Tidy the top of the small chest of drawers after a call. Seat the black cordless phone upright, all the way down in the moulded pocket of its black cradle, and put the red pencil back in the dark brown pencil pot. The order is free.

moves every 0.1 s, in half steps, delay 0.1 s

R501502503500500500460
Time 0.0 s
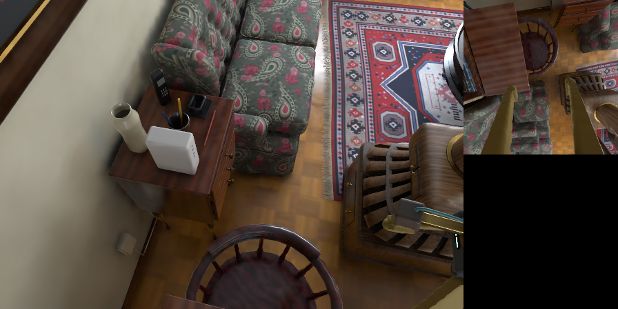C560 R561636273500600500522500598140

R494502511500498500460
R484506525499496502460
R470510543498492504500
R456514560497490505460
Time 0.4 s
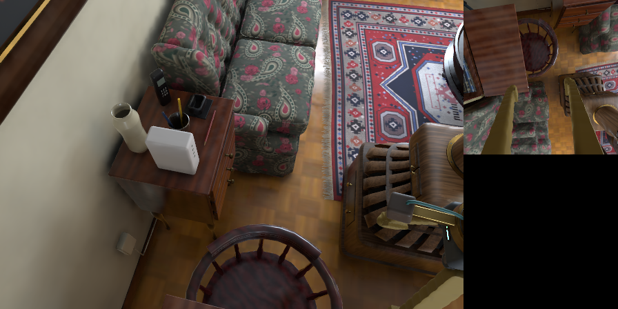C560 R559637277499600500519501598134

R445518575499488506460
R439520585501486507460
R437520589500484509460
R435520590500484509460
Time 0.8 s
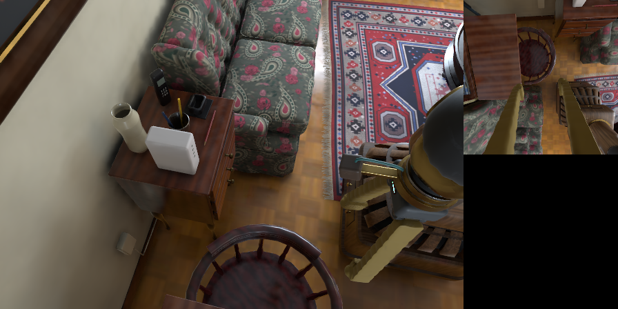C560 R547640292496600497510503599100

R435520590500484509460
R435522590501484507460
R437522591501484507500
R437522591500484509500
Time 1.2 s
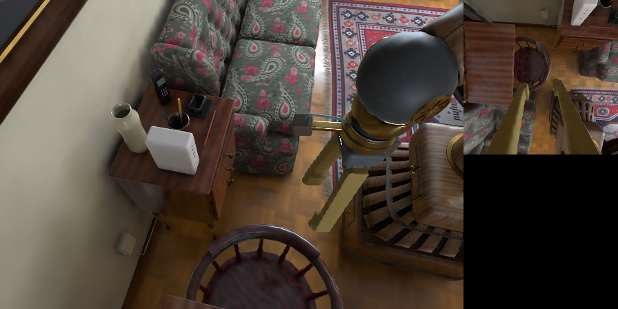C560 R533644311492600494498505600068

R437520589500484509500
R436520588501484510500
R433522589501484510500
R435522590501484507500
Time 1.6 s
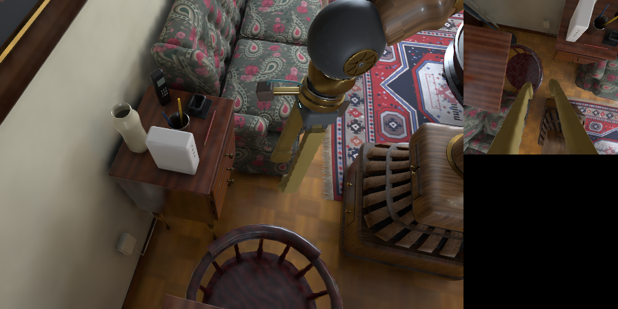C560 R519648329488599491485507599050

R436522588501486507500
R436522588500486509500
R436522588500484509500
R436522588500484509500
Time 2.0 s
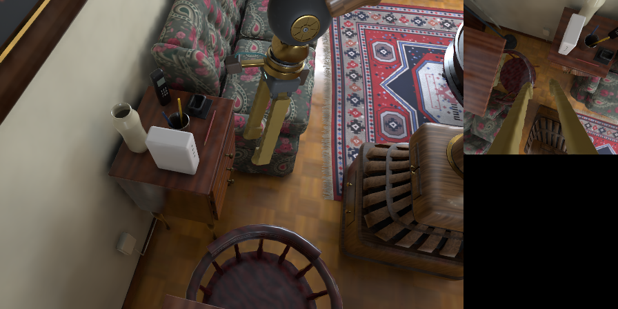C560 R505653347484598488474508596050

R436522588500484509500
R436520588500484509500
R437522589501486507500
R436520588501486507500
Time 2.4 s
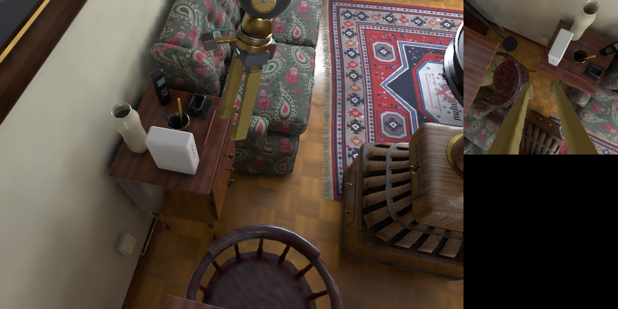C560 R491657366481597484462508592050

R436522588500484509500
R436522588500484509500
R437522589500486509500
R437522589500486509500
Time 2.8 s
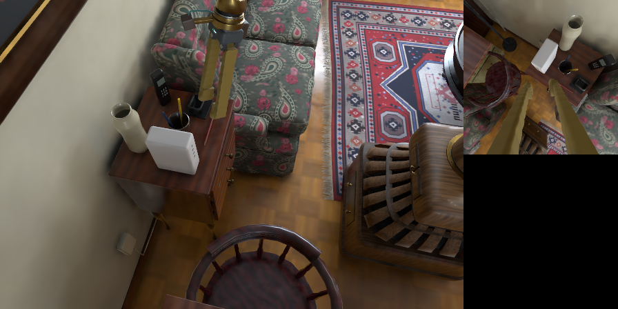C560 R477661384479596480451507587050

R436522588500486509500
R436522588500484509500
R436522588501484507500
R437522586498486508500
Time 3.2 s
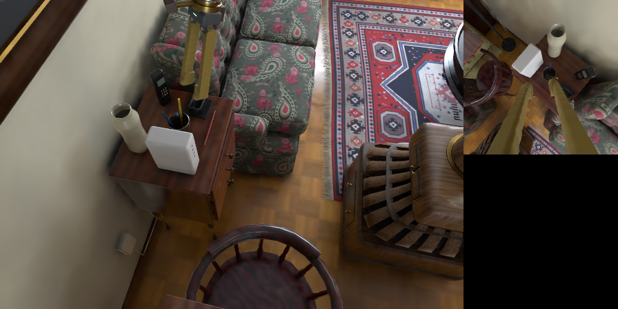C560 R463665403477594476440505580050

R437522586498486508500
R437522589500486509500
R436522588500484509500
R436522588498484508500
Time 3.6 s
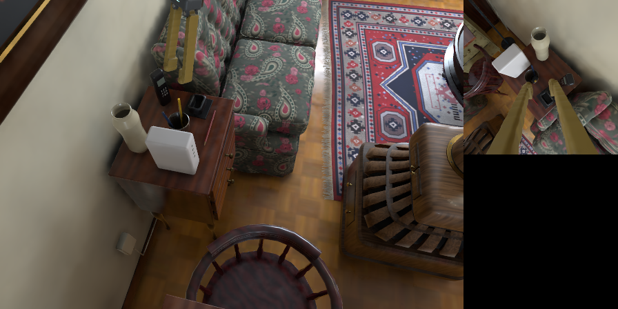C560 R450669421475593472432503573050

R440522584498486508500
R444520577498488508500
R455516565499490506500
R466512545499492506500
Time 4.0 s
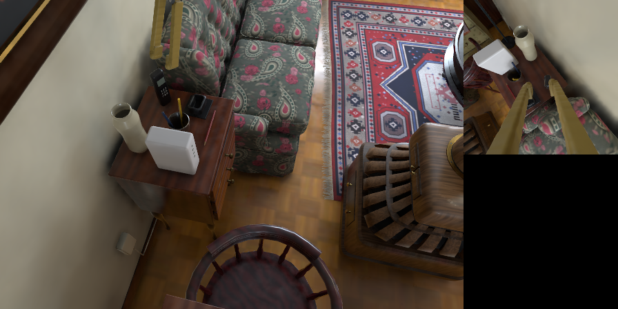C560 R437673438475591468424502565050

R480506528
R492504514
hold
hold
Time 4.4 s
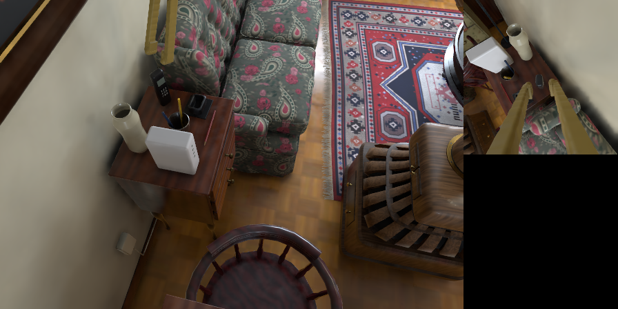C560 R433674443474591467422501563050

hold
hold
R499502502
R501504503
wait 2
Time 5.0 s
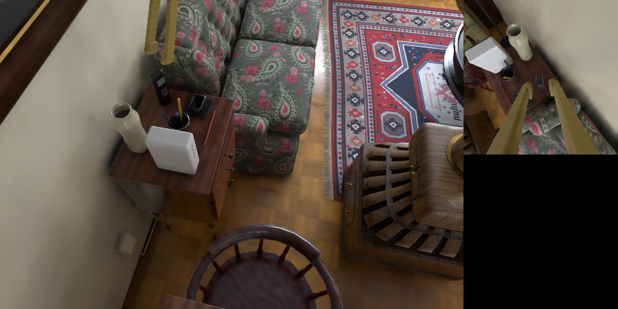C560 R433674443474591467422500563050

R499504502
R498512499
R498522492500502500500
R496532486500504500500
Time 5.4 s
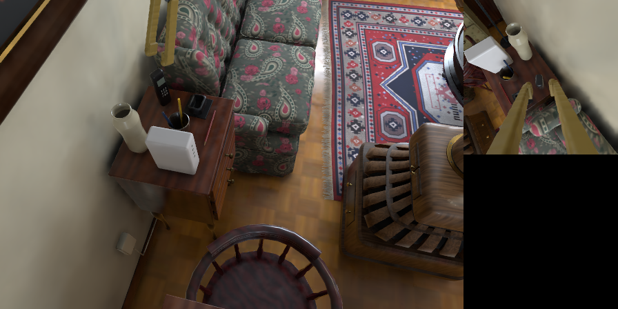C560 R433676442474591467422500563050

R495540484
R493544484500504500500
R490546485
R490540485
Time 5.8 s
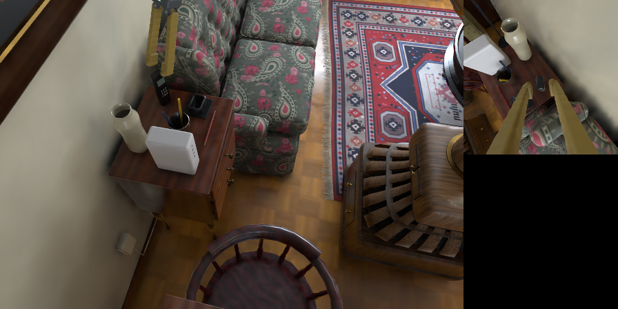C560 R432684438473591468424500565050

R491534488
R493524492
R496520495
hold
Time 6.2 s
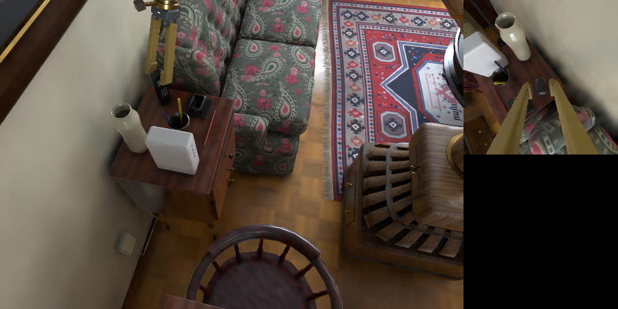C560 R430690436473591468424500565050

hold
R501502503
R501502503500500500460
R501502503500500500460
R501502503500500500460
hold
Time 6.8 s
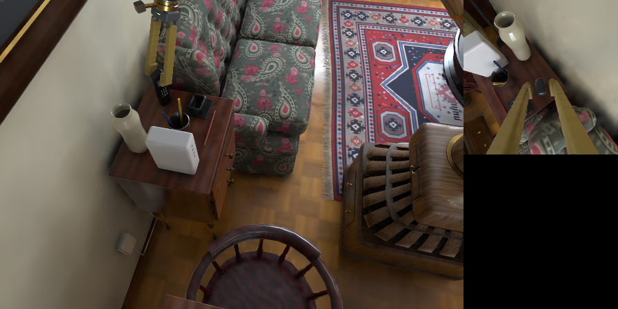C560 R430691436473591468424500565050

R500502500
R500502500500500500460
R502502501500500500460
R501502503
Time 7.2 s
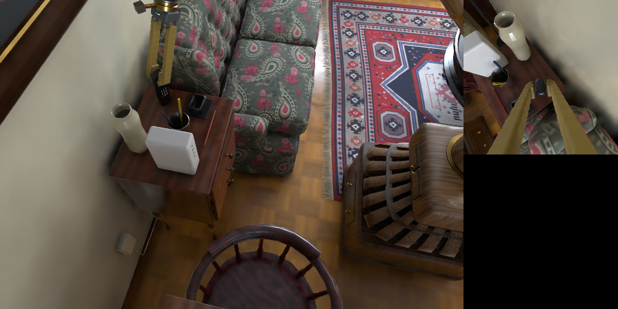C560 R430691436473591468424500565028

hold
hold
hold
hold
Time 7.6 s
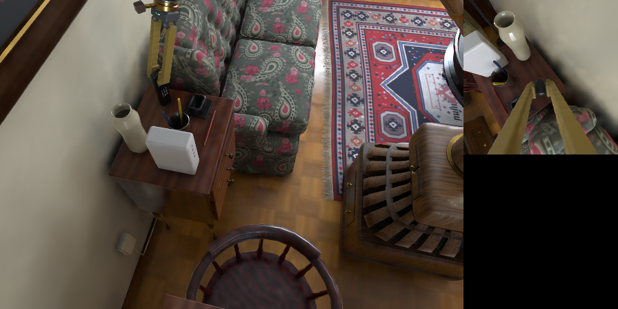C560 R430691436473591468424500565026

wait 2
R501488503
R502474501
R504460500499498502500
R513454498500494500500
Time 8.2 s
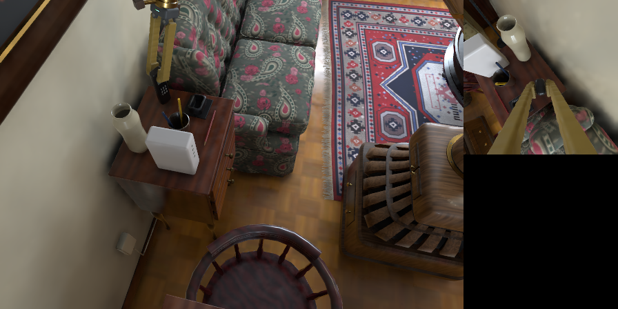C560 R430687436473591468424500565027

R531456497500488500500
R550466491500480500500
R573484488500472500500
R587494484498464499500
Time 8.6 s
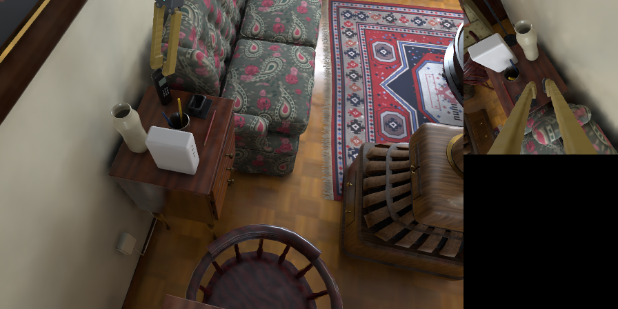C560 R438679434475591466418499557027

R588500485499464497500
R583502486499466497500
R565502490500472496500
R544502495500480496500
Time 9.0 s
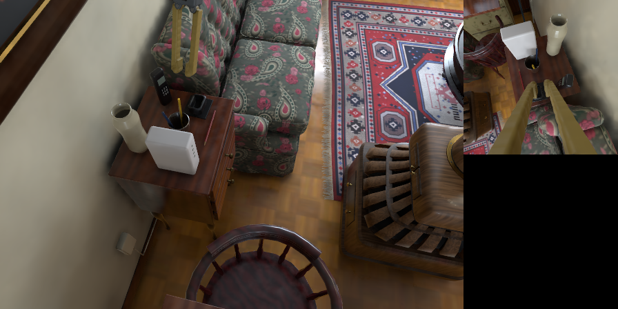C560 R456679431484591461406498535017

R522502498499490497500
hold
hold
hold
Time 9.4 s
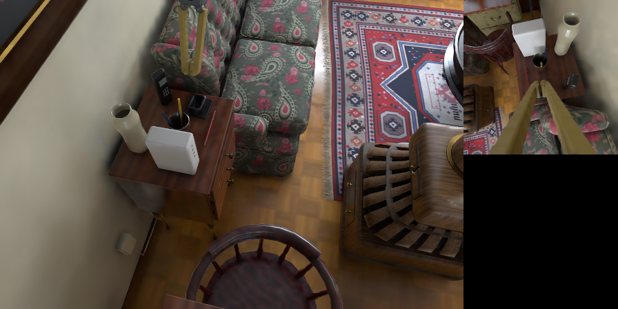C560 R460679430487591460404499529000

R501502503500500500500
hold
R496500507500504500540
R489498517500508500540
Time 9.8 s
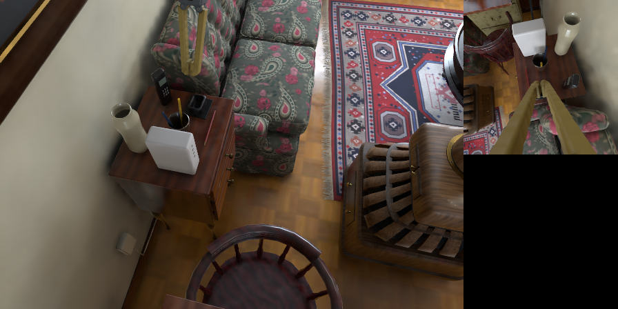C560 R460679430487591460404500529000

R477496529500516500540
R466494541500524500540
R455492541500530500540
R442490539499534502535
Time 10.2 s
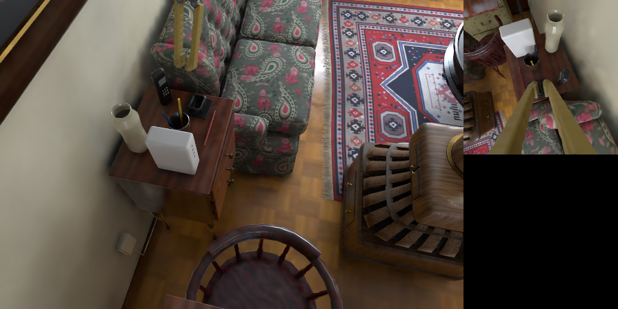C560 R454677437482591462409500542019

R435492531499534502500
R437494520500532500500
R445494509500526500500
R459494505501520503500
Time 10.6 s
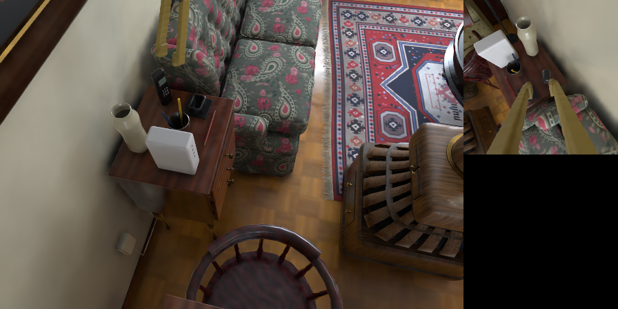C560 R440675442475591467422501562049

R476498503501514503500
R489502503
R496502503
hold
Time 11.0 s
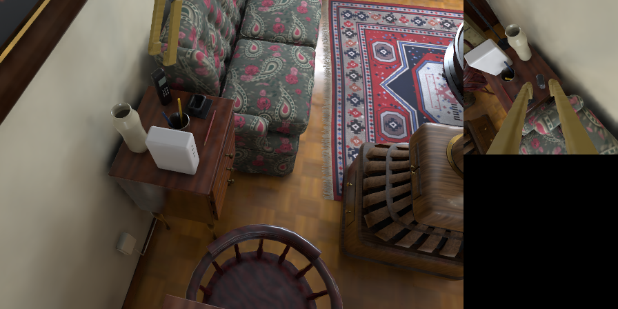C560 R436674442472591469427500568049

hold
hold
R498512499500496500500
R493524496500490500500
R489536492500484500500
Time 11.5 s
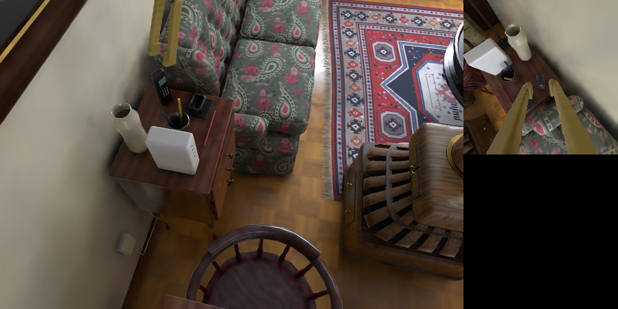C560 R435675441472591469425500567049

R486540488500484500500
R485544485500486500500
R487548486500490500500
R489540487499494502500
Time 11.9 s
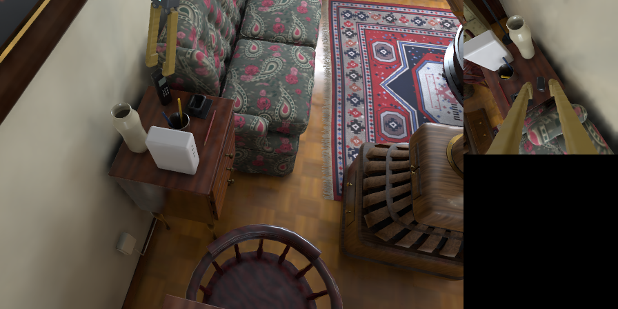C560 R432684438476591466419500558049

R491534488
R493526492
R496518495
R498510499
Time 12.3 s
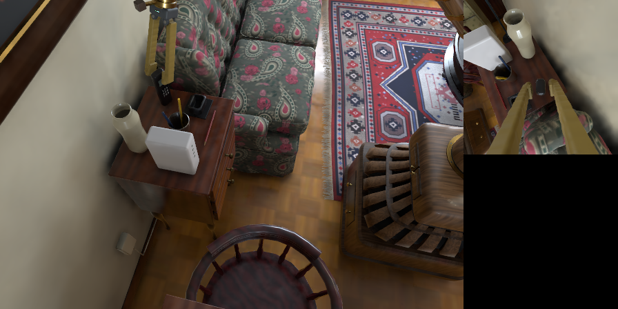C560 R430691436476591465418500557049

hold
hold
R502502501500500500460
R502502501500500500460
R500502500500500500460
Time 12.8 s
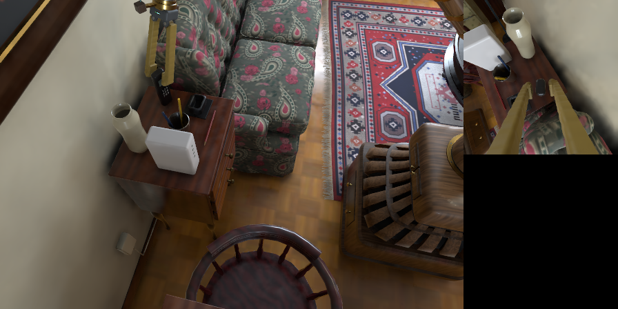C560 R430691436476591465418500557049

hold
R501502503498500499460
R501500503498500499466
R501502503500500500500
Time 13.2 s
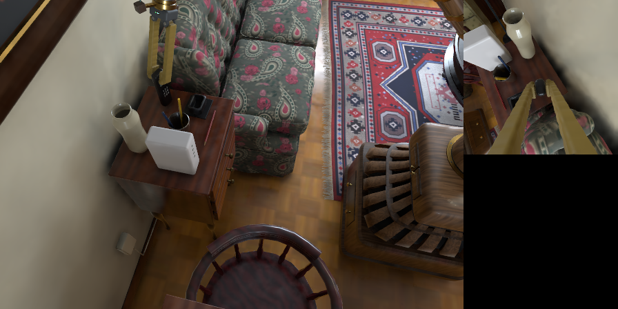C560 R430691436476591465418500557027

hold
hold
hold
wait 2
R499490502
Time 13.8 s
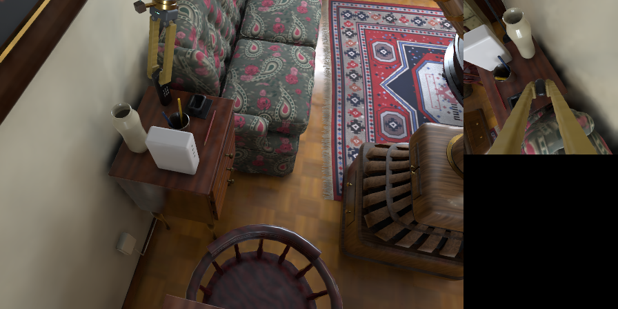C560 R430691436476591465418500557026

R502478501
R504464500500498500500
R510456499
R525458496500492500500
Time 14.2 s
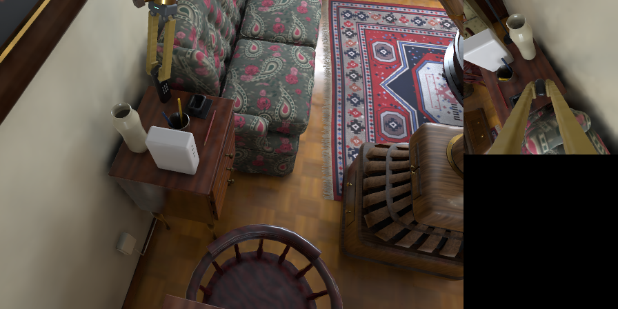C560 R431686435476591465417500556026

R545466493500486500500
R568478489498480499500
R586488485498474499500
R589496483499472497500
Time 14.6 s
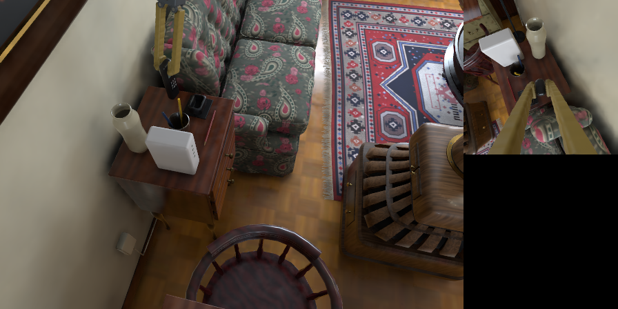C560 R442679433480590463412499547026

R584498484499474497500
R565502490499480497500
R544504495499486497500
R524502497501490498500
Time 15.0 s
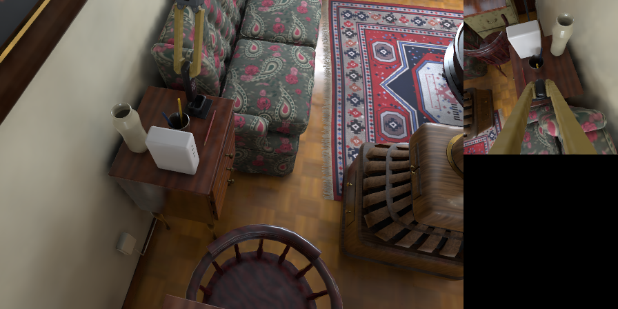C560 R457679430486590460405499532026

R512500500
hold
hold
hold
R501504503498500499500
